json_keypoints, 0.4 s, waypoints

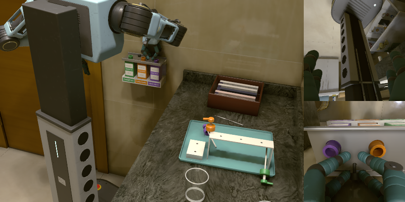R 523 34 943, 12 4 -99, -30 95 0, 10, tips 19 -13 131, 19 13 131, -19 14 132, -19 -14 132. L 156 229 924, -41 -39 -82, 54 -83 13, 112, tips 19 66 131, 19 -66 131, -19 -66 131, -19 66 131. Base. Camera -816 -959 1644, 69 51 -51, 60 -80 1
{"right": {"points": [508.4, 29.7, 1061.7, 527.7, 19.7, 942.7, 518.6, 48.6, 942.7], "thumb": [18.8, -13.1, 130.9], "index": [18.6, 13.3, 131.0], "middle": [-18.6, 13.9, 131.7], "ring": [-18.6, -14.0, 131.7]}, "left": {"points": [204.9, 275.8, 1022.9, 191.4, 174.2, 932.2, 120.2, 283.8, 915.7], "thumb": [18.6, 66.1, 131.0], "index": [18.6, -66.1, 131.0], "middle": [-18.6, -66.1, 131.0], "ring": [-18.6, 66.1, 131.0]}, "base": [0.0, 0.0, 0.000]}

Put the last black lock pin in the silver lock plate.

{"right": {"points": [508.3, 29.7, 1061.7, 527.7, 19.7, 942.7, 518.5, 48.6, 942.6], "thumb": [18.8, -13.4, 131.0], "index": [18.6, 13.7, 131.1], "middle": [-18.6, 7.2, 129.5], "ring": [-18.6, -7.0, 128.7]}, "left": {"points": [204.9, 275.6, 1023.0, 191.4, 174.0, 932.2, 120.2, 283.6, 915.8]}, "base": [0.0, 0.1, 0.000]}
